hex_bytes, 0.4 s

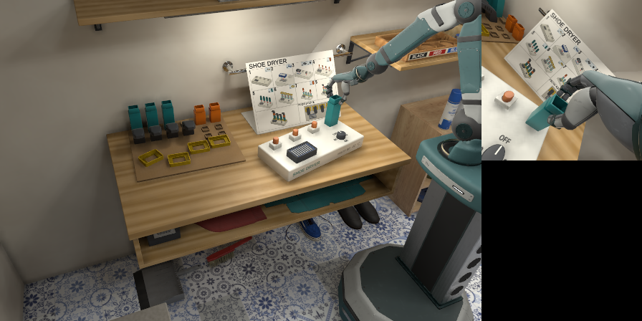R 392 770 1385, -10 99 5, -56 -10 83, 45, tips 15 17 124, 24 77 125, 7 77 125. Base. Camera 1751, 1 62 78, 100 -1 0

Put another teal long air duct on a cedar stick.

7AA9095407F77FB83986E800800800800800800800800800800800800
